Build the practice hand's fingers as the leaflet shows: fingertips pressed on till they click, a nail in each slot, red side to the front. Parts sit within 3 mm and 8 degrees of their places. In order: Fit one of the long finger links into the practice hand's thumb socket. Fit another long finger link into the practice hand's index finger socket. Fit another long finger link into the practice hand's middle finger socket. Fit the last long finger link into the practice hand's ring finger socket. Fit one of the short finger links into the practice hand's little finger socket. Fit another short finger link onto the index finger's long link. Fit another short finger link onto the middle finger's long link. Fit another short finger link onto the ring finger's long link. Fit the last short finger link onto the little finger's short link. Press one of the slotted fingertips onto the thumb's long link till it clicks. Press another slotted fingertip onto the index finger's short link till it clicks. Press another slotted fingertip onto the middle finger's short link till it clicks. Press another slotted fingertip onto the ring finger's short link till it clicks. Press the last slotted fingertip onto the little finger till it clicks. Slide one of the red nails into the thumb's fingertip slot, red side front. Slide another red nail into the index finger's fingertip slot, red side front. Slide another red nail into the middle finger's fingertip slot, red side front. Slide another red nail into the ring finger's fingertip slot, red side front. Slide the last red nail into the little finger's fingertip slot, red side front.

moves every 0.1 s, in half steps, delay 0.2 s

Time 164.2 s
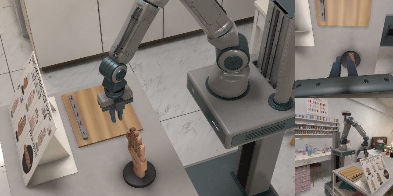C545 R467818540500600500590500543014e517699580

R432562561500506500500
R435568558501506502500
R435568558501506502500
R435568555
R436566557500504500500e448566531
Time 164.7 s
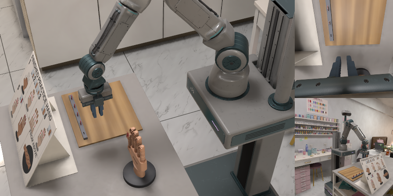C545 R449831556500600500592500539014e503711587

R438566556500506500500e453568531
R443560552e459564526
R459544535501502502500e472546516
R475524521
R489510510
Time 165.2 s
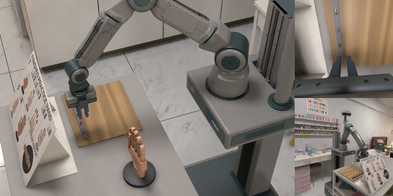C545 R433848570501600500594499535014e491727594

R494506505
hold
hold
R500498500
hold
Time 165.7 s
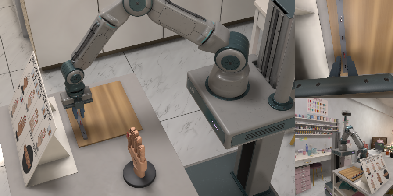C545 R429852573500600500594500535014e488732595

R500500500
R500508500500502500500
R502516499
R502524499
R500528500
R500526500
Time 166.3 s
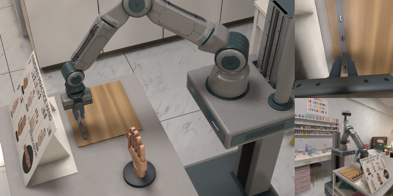C545 R429855573500600500594500534014e487733595

R500520500
R500510500
hold
R500502500
hold
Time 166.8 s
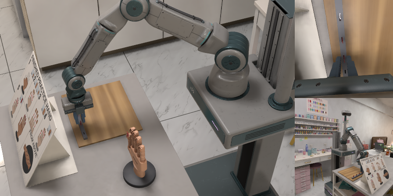C545 R429859573500600500594500534014e486736594

hold
hold
R501500502500500500497
hold
R500500500500500500497
hold
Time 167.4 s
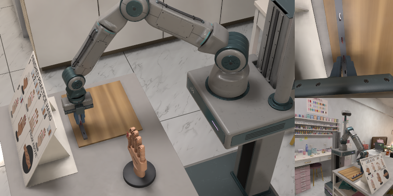C545 R429859573500600500594500534011e486736594

R500500500500500500497
hold
hold
hold
R500492500
R502478499
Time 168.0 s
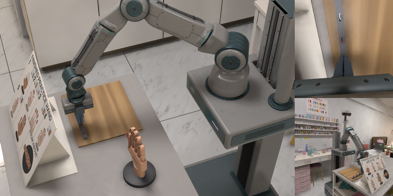C545 R429859573500600500594500534001e486736594

R503454496
R506428495
R515410486e537440504
R526404476
R536406465
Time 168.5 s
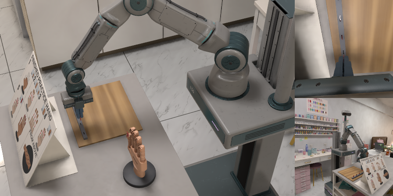C545 R430848573500600500594500534001e489730594

R545412454500498500500
R551418449
R555422447499496498500
R555424447499496498500e555448485
R555424447499496498500e558450486
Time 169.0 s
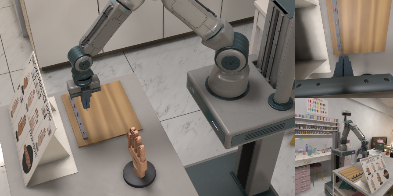C545 R441826562499600500594501535001e502713591

R556426446500496500500e558452481
R559428443500494500500e559454479
R566440438e558460477
R570454433499496498500
R573470430499496498500
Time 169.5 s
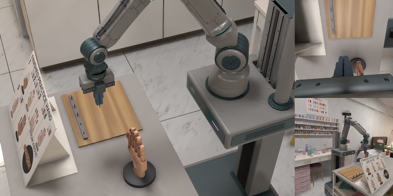C545 R455807548499600500592501539001e517700586

R576484426502496499500
R576496428502496499500
R575504429499496498500
R559504443
R539502461500498500500
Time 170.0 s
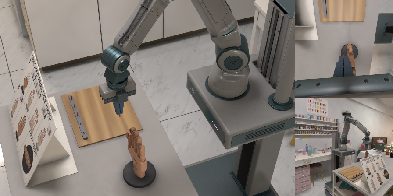C545 R476802528500600500591500542001e529693577

R522502481
R511502490
R505500496
hold
hold
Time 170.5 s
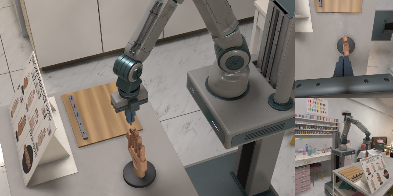C545 R482802523500600501590500543001e531692574

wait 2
R500500500
R500506500e492504506
R497516499499500498500
R497524499
R497526499
R502522499
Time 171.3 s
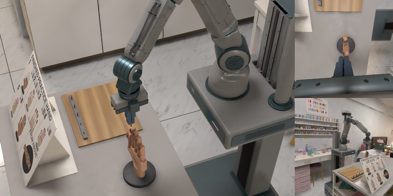C545 R481805523501600500590499543001e528693575

R503516501
R501512502
R498508501
R498508501
R500512500
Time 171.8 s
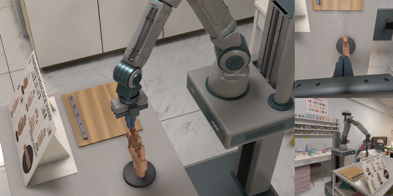C545 R482809522501600500590499543001e526694574

R502512499
hold
R500500500
hold
hold
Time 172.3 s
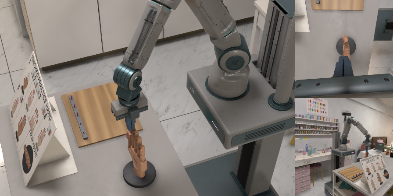C545 R482811522501600500590499543001e525695573

R500500500500502500513
hold
R500500500500500500500
hold
R498492501
R499480503
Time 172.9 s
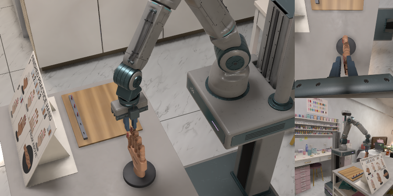C545 R482811522501600500591499543014e525695573

R487466515
R468456535
R448466558
R434488571
R431516577501502502500e470514534
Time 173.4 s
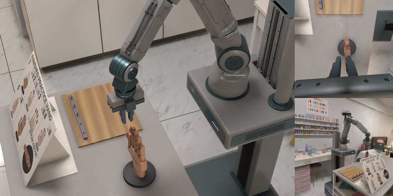C545 R477804527501600500590499543014e528693576

R430536576
R433550574500502500500
R438560570500504500500
R440566564
R440568564501504502500
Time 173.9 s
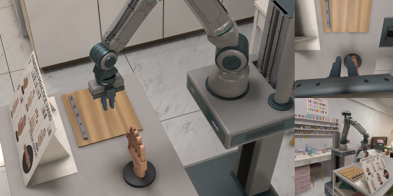C545 R460810546501600500591499541014e520697584

R441568566501504502500
R442568565500504500500e445550533
R442566563500504500500e446556535
R441568566500504500500e448558534
R442568563501504502500e452560530
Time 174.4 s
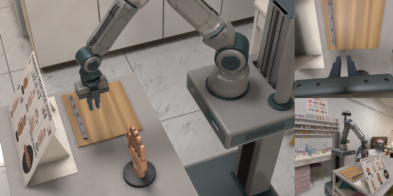C545 R446828562501600500592499538014e506709590

R442568563501504502500
R443566563501504502500
R445562562
R455550550498502501500
R471534532
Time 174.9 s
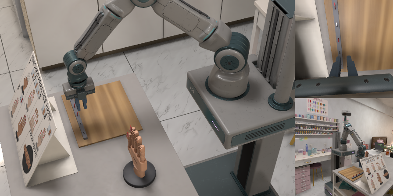C545 R431845579500600500594499535014e493725598

R484518517501502502500
R493508508
hold
hold
R500500500
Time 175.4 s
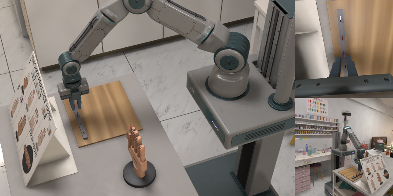C545 R425852585500600500594500534014e488734601

R500500500
hold
R500504500
R500510500
R500520500
R500528500
R500530500
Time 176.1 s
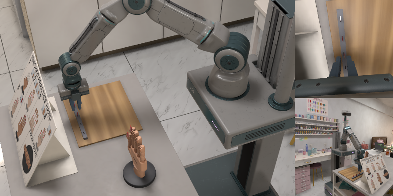C545 R425853585500600500594500534014e488734601

R500522500
R500514500
R500506500
R500504500
hold
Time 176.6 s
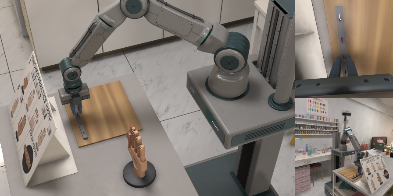C545 R425859585500600500594500534014e486738601

R500500500
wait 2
R500500500500500500497
hold
R500500500500500500497
hold
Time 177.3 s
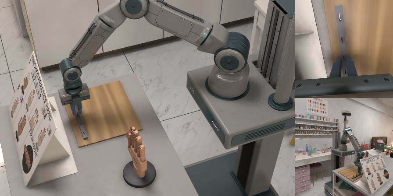C545 R425859585500600500594500534011e486738601

R500500500500500500497
hold
hold
hold
R500492500
R500480500
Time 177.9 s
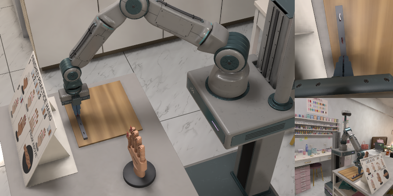C545 R425859585500600500594500534001e486738601

R503454496e516472510
R509426491e528452507
R521406479
R535398461
R548402444499498498500
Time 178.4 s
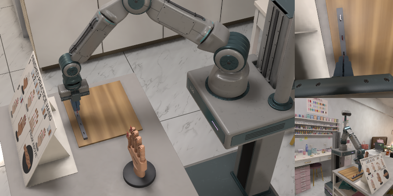C545 R426851584500600500594500534001e489733602

R559412434
R565422427499498498500
R567424422500496500500e556436469
R568426423500496500500
R566426424500496500500
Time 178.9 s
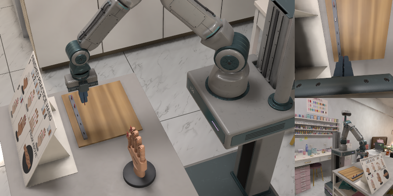C545 R440825569500600500594500535001e505710593

R568426423499496498500
R569428423499494498500
R572436419
R575448415500496500500e552468471
R577464410500496500500
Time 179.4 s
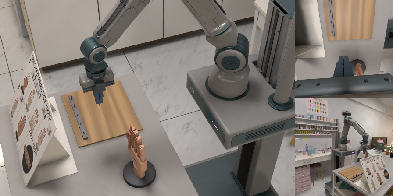C545 R457807549499600500592501539001e521697584

R580482408501494497500
R579494409
R575502415499496498500
R559502434
R539502457
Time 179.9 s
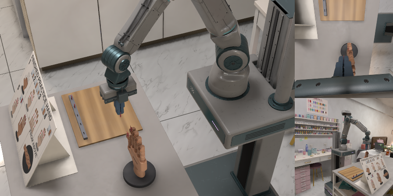C545 R476800526500600501591500542001e530692576

R518502478
R508502489
R505500496
hold
hold
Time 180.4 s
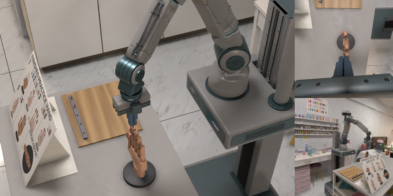C545 R484801518500600500590500543001e531692573

hold
R499510498502498499500
R499522498
R499528498502498499500e477510498
R498524501e482508500
R501518502e488506499
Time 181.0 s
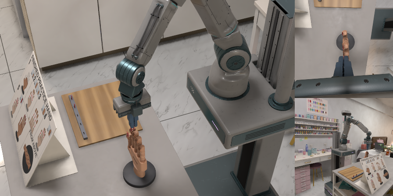C545 R484804517501600501590499544001e528693572

R503514501e495504498
R500510500e496502500
R498508501e495502498
R498510501e493504499
R500512500
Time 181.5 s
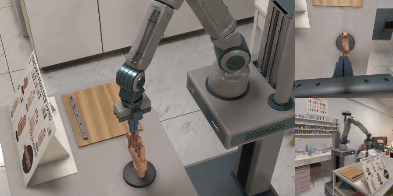C545 R484807517501600501590499544001e526695572

hold
hold
hold
R500502500500500500513
hold
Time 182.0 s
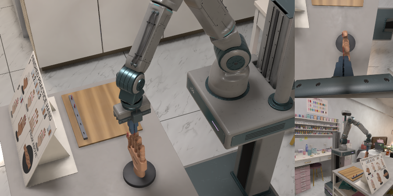C545 R484809518501600501590499544001e525695571

hold
hold
R500492500
R499478503498500501500
R489464514
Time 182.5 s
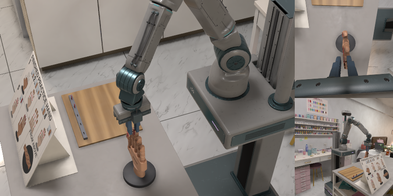C545 R484809518501600501590499544014e525695571

R472456538498500501500
R451466561
R436488579
R430514586e473512537
R430532585500502500500e460520537
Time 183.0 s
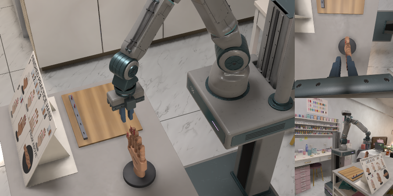C545 R475801528500600500590500544014e529693577

R433546583e454524533
R438554579501504502500e449530529
R439560576501504502500
R439562576500506500500
R439562576
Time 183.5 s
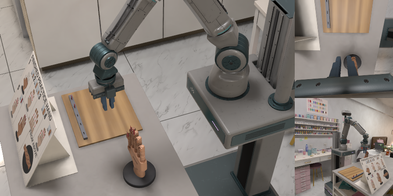C545 R459813549500600500591500542014e517700586

R439562576501504502500
R441560575501504502500
R439560576501504502500e450552539
R440560578500504500500e451558541
R439562576500504500500e455560539
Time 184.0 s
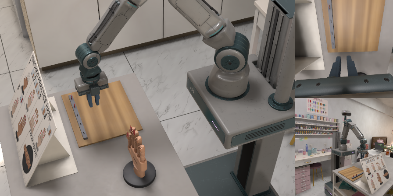C545 R445827566500600500592500539014e506709592

R441562575501504502500e457562536
R441562575501504502500e457566536
R441558575501504502500e461568534
R444556569500504500500
R455544555
